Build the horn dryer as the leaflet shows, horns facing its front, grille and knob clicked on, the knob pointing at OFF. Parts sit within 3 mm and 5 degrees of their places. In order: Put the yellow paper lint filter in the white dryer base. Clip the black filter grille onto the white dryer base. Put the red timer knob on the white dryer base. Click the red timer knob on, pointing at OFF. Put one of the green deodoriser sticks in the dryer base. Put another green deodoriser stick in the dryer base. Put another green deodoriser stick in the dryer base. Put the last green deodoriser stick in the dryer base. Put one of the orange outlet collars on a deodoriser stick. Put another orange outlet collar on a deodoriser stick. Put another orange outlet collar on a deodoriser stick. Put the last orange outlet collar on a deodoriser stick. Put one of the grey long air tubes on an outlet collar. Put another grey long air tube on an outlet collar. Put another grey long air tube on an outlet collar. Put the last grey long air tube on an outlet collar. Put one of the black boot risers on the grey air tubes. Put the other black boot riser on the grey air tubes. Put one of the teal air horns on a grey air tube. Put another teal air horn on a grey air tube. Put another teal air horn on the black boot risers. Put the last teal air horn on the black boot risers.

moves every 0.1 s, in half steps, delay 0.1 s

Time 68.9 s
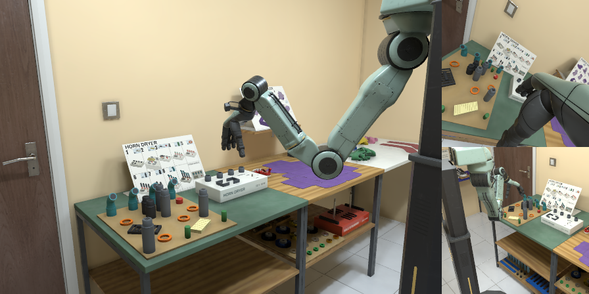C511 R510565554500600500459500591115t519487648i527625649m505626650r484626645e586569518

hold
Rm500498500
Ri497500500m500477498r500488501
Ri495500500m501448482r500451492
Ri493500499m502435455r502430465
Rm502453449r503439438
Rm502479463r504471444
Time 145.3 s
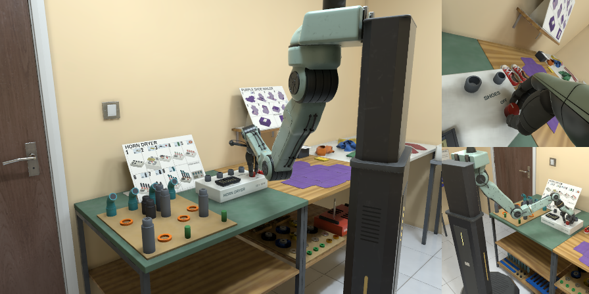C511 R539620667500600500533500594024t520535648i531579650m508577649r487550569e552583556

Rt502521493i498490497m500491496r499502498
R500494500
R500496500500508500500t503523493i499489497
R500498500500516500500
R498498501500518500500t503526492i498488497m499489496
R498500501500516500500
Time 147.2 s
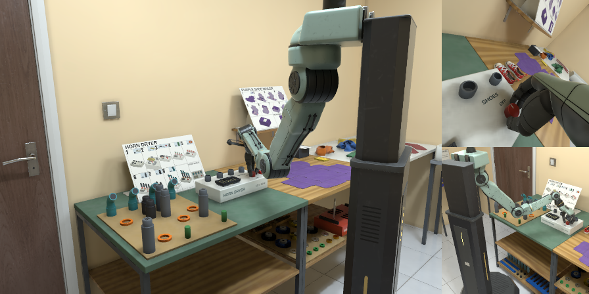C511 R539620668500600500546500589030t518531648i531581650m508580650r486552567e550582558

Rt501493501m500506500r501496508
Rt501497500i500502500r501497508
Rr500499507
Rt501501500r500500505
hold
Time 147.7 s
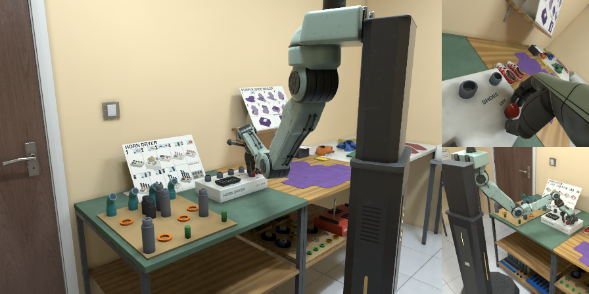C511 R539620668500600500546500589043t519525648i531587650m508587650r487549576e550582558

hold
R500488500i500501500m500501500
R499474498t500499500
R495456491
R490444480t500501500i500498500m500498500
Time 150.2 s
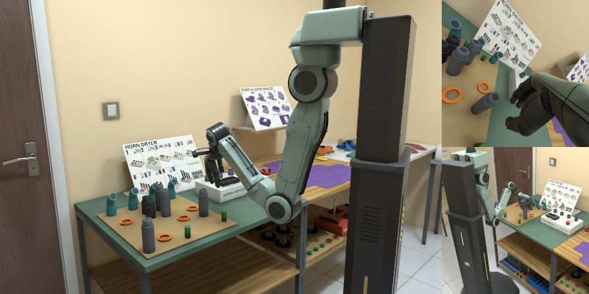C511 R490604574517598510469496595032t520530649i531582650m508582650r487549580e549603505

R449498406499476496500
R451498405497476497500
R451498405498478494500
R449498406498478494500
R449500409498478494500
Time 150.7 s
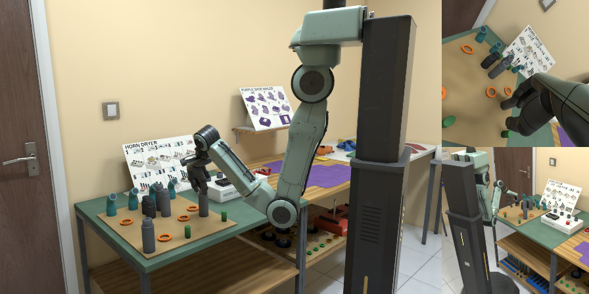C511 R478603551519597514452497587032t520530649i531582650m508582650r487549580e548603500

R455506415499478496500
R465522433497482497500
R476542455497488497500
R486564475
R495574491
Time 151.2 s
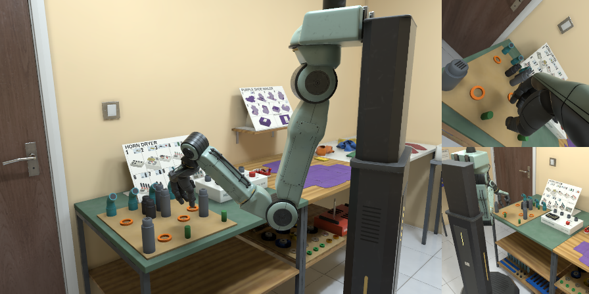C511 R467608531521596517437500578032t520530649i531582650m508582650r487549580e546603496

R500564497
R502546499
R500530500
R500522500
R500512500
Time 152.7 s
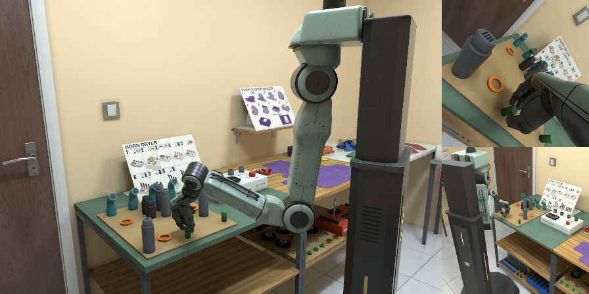C511 R467630530520597516437500578020t520536649i531575650m508575650r487549580e558605495

Rt500499500i500499500m500499500
Rt501505498i499496498m500498498r500500498
Rt501510496i499493497m500495497r500500496
Rt501512496
R500498500t501512497i499493498m500495498r500500496
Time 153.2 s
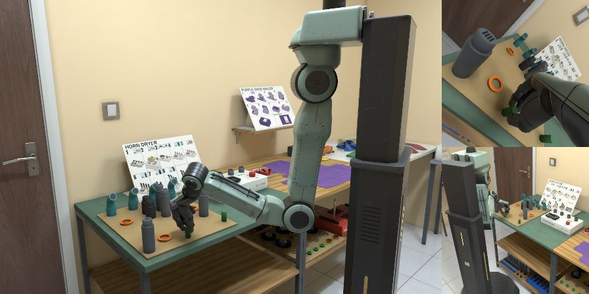C511 R467630530520597516437500577013t519539648i531573650m508571649r487549577e558605495

R500490500r500500497
R500480500r500500497
R500470500r500501497
R500458500
R500436500t502511497i498492498r500501497
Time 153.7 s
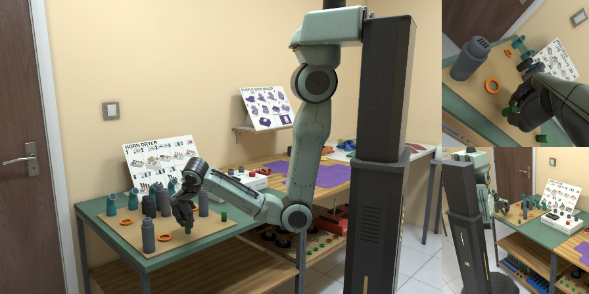C511 R467624530520597516437500577013t519540648i531573650m508571649r487550572e555604495

R498416501
R503412513t502512496m500495498r500501497
R509418529t502514496i498491497m500494498r500501497
R519436552500500500500t502516495i498490497
R528456574r500501499
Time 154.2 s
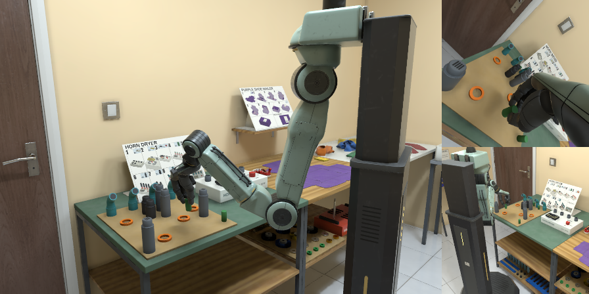C511 R469602536519597516437500577012t520540648i530573650m508570649r486551568e544602498

R534474590500500500500
R536486596
R536490599500500500500
R536488599
R536488599501500502500
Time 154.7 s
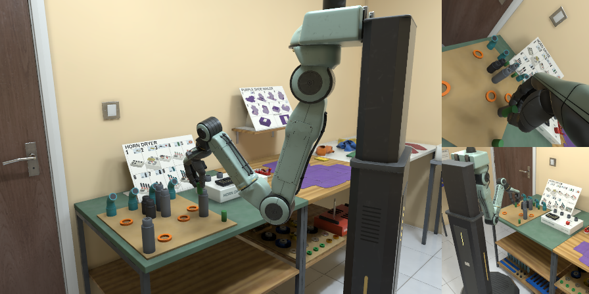C511 R479597563519597514436501577012t520540648i530573650m508570650r486552568e544602507

R538490597
R538490597501500502500
R536490599
R535490597
R535490597501500502500
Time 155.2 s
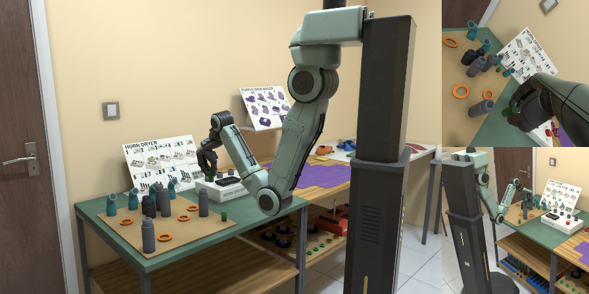C511 R489594590518597514436501577012t520540648i530573650m508570650r486552568e543599519

R536490599
R538488597
R538488597501500502500
R536490599
R535490597500500500500
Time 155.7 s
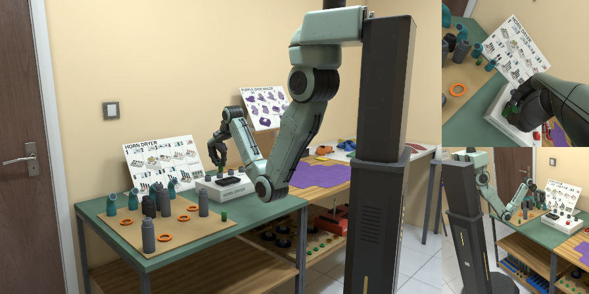C511 R499591618517598514436500577012t520540648i530573650m508570650r486552568e543593536

R535490597498500501500
R535490597
R536490599
R536488599
R535488597503500503500
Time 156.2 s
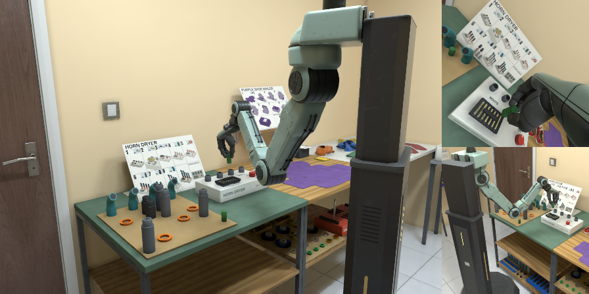C511 R509589643517598512436501577012t520540648i530573650m508570650r486552568e545586551

R535490597
R535490597501500502500
R535490597
R535490597501500502500t503516495i499489496
R531492593
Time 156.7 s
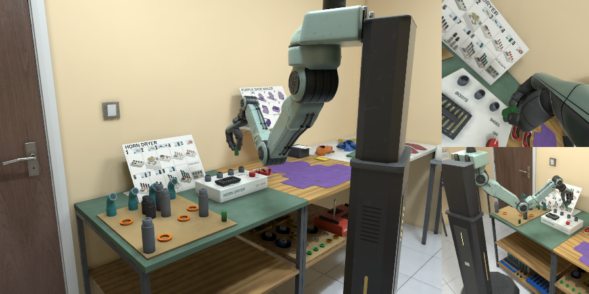C511 R520586673515598511436501577012t520540648i531572650m508570650r486552568e550568572

R528496587
R522514568
R514536546
R505560524
R499574508
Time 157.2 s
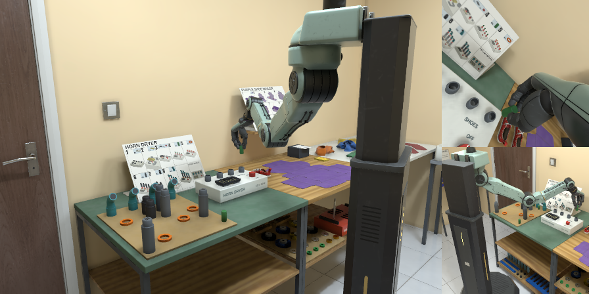C511 R526593690515598511436501577012t520540648i532572650m508570650r486552568e554556581

R497566500501500502500
R496550498
R496534498
R496522498t502511497i498492497m500497499
R497510500
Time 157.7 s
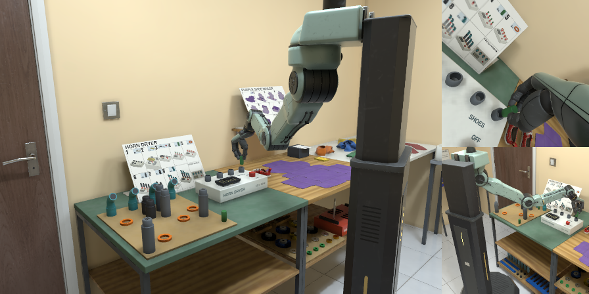C511 R526605690514598512436500577012t520540648i532572650m508570650r486552568e554559579

R499504498
hold
hold
R500504497501500502500
R500508497503500503500
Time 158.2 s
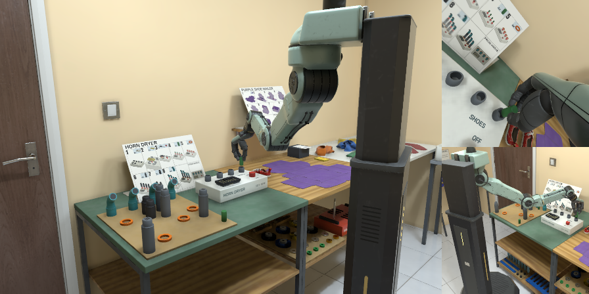C511 R526606690514598512436500577013t520540648i531572650m508570650r486552568e554560579

R499514498
R499514498501500502500
R499512498
R500510500
hold
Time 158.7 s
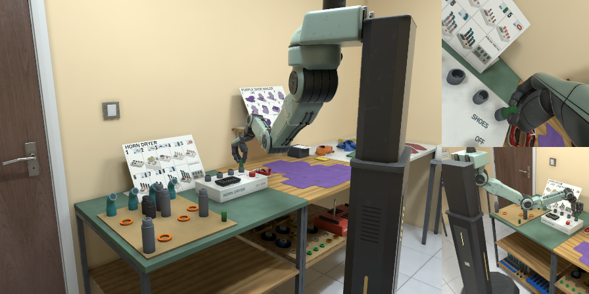C511 R526610690513598513436498577012t520540648i531572650m508570650r486552568e554562577

hold
hold
R500506500
R500512500
R500518500
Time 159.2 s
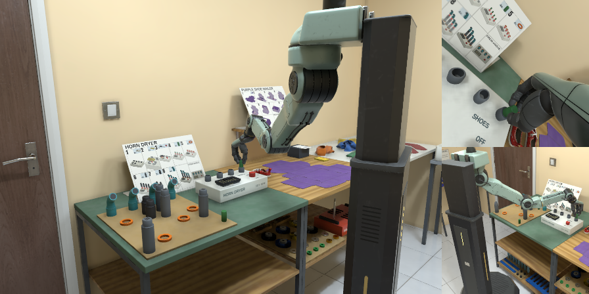C511 R526611690512598513436498577013t520540648i531572650m508570650r486552568e554562577

R499522498
R499520498
R500512500t503511497
R500506500
hold
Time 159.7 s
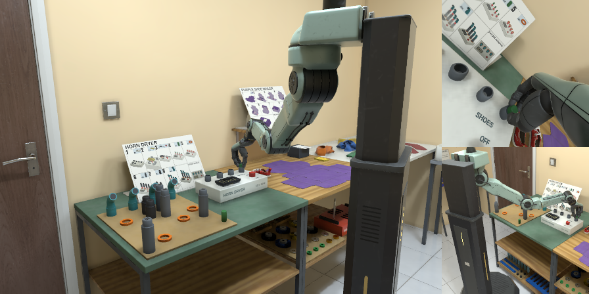C511 R526615690512598513436498577013t520540648i531572650m508570650r486552568e554562577

hold
Rt501506499i499496499m500499500
R500500500t499500500i500499500m500499500
R502498499t500499500i500501500m500501500
hold
Rt500500499i500501500m500502500
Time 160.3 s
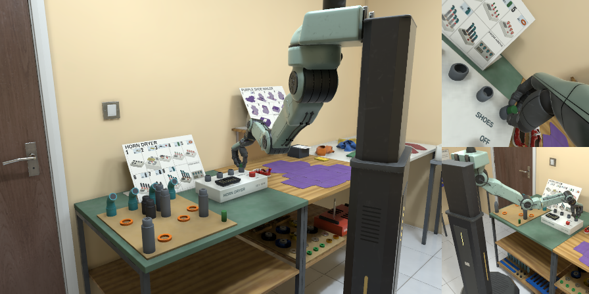C511 R526615689512598513436498577016t520538649i532574650m508571650r486552568e555562577

Rt500499500i500501500m500502500
Rt500495500i500505500m500506500r500500501
Rt500493500i499508499m500509499r500498505
Rm500507500r500497508
Rt500498500i499503500r500497508
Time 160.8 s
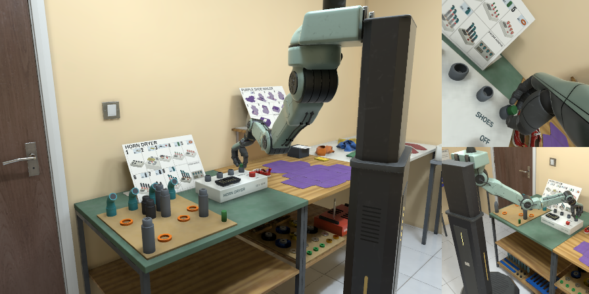C511 R526615689512598513436498577030t520531648i531581649m508580649r487550572e555562577

R500496500r500499506
R499486498r500500504
R497474497t500499500m500501500r500500503
R497466487
R493462471500502500500
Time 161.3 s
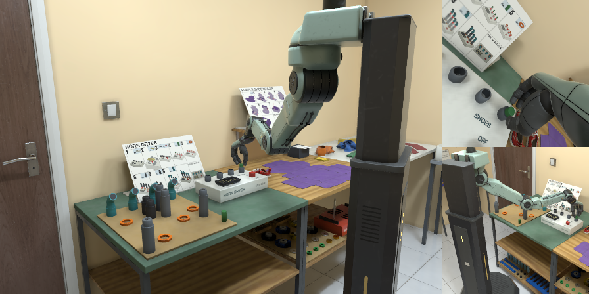C511 R526611689512598513436498577031t520531648i530581650m508581650r487548579e554563577

R489476448500504500500
R485494431499506498500
R483506417499508498500
R479510409500508497500
R478512402499508496500
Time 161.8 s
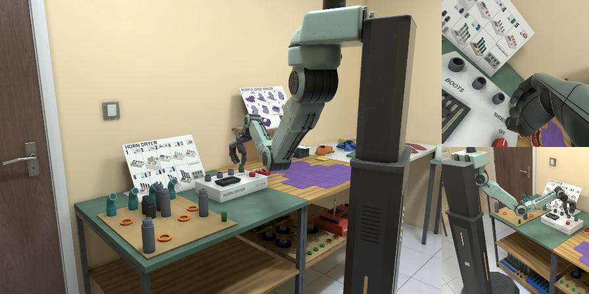C511 R522607671513598514440497580032t520530648i530581650m508582650r487548580e553576565

R478510397497508497500
R479510394497508497500
R477512392497510497500
R476512394497510497500
R476512394497508497500
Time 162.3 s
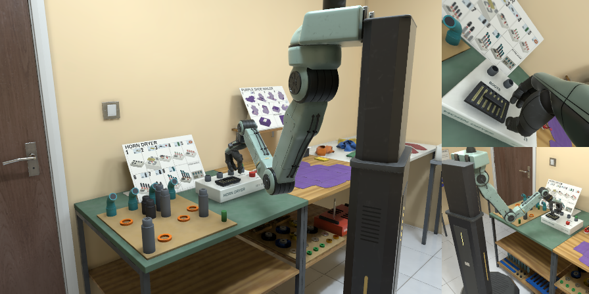C511 R516610642517598513447498585032t520530648i530581650m508582650r487548580e551592542

R476512394499508498500
R477512392499510498500
R477512392497510497500
R476512394497508497500
R476512394497508497500
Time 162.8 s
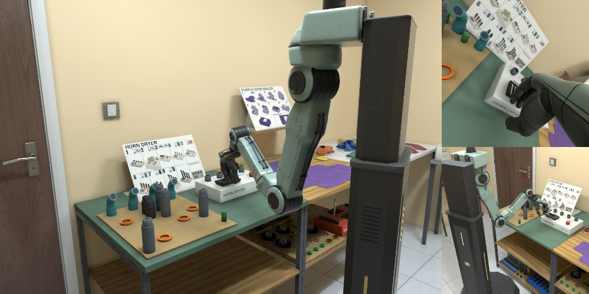C511 R510613612519597512454498589032t520530648i530581650m508582650r487548580e553601520

R477510395499508496500
R477510395499510496500
R477512392497510497500
R477512395499508498500
R477512398499508498500
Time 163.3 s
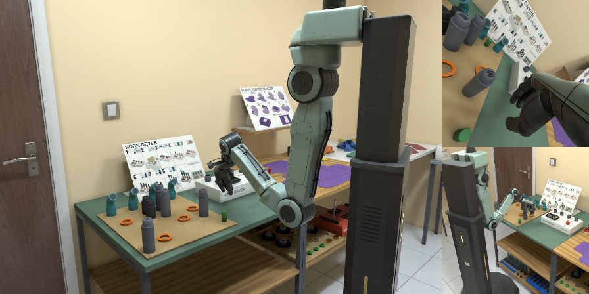C511 R504615583523597510462499593032t520530648i530581650m508582650r487548580e559604502

R480512411497508497500
R486512432
R490518458497504500500
R494528481497502500500
R498530494
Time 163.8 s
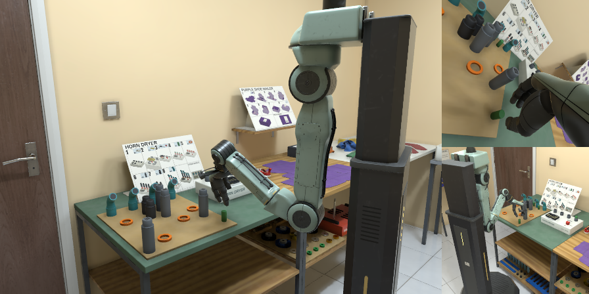C511 R500619564524597509467499594032t520530648i530581650m508582650r487548580e565605496

R499526498
R500518500
hold
hold
hold
R502504499
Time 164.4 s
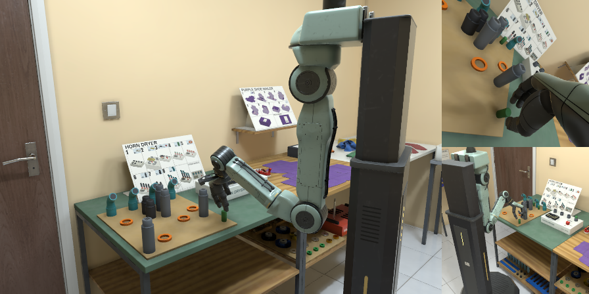C511 R500624564525597508467500594032t520530648i530581650m508582650r487548580e567605494

R503512500
R503522500
R502526499t500501500i500498500m500498500
R500522500t500504500i500495500m500495500
R500516500t500508500i500492500m500491500
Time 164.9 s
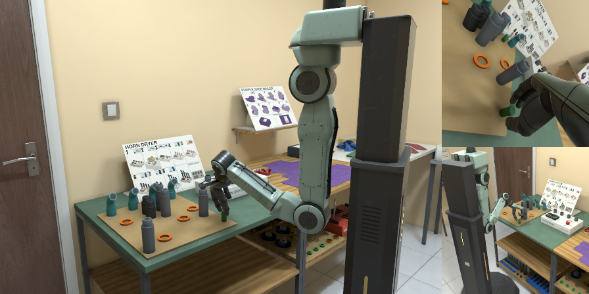C511 R500629564525597508467500594031t520531648i530580650m508581650r487548580e569605493

R500508500t500510500i500490500m500489500
Rt500510500i500495500m500495500
Rt500499500i500499500m500496500
Rt501504498i499497498m499498498r500500499
Rt501510496i499493497m499494497r500500497
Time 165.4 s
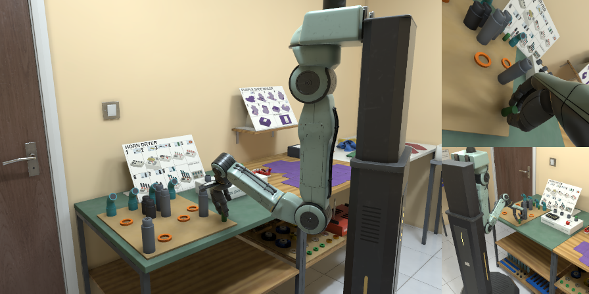C511 R500630564525597508467500594016t519537649i531573650m508571650r487548580e570605493

Rt501512496i499494498m499496497r500500496
R500498500t501511497i499494498
R500490500m500497499r500500497
R500480500i499493498r500500497
R501472502r500500497
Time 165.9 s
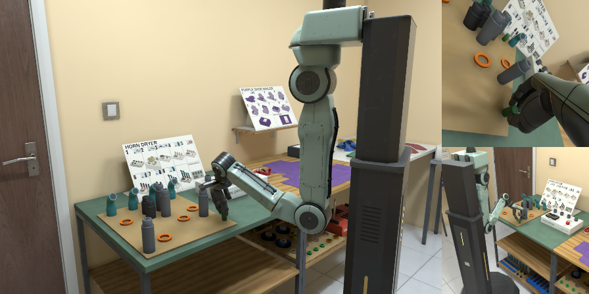C511 R500628564524597508467500594013t519539648i531573650m508570649r487548574e570605493

R501466504r500501497
R503470521r500501497
R503476543
R506478567498500501500m500496498r500501497
R507474587t501512497i498492498m500495498
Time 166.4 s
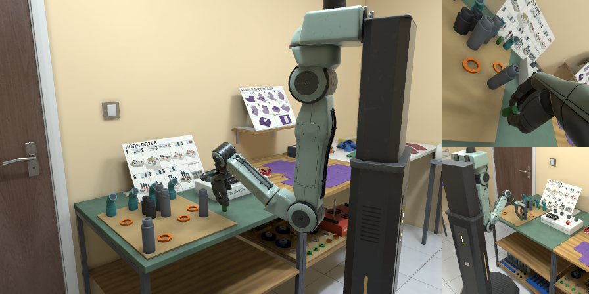C511 R501621573524597508467501594013t519539648i531572650m508570649r487549570e563605497

R511470597t502514496i498491497r500501498
R510470600501500502500t502515496m500494498r500502499
R509470601i499490497r500502499
R509470601501500502500
R509470601
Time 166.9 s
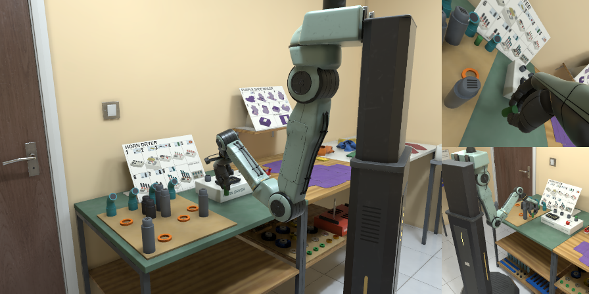C511 R504613601523597507467501594012t519539648i531572650m508570649r486552568e551602514

R509470601501500502500
R510470600501500504500
R510470600
R509470601
R509470601501498502500
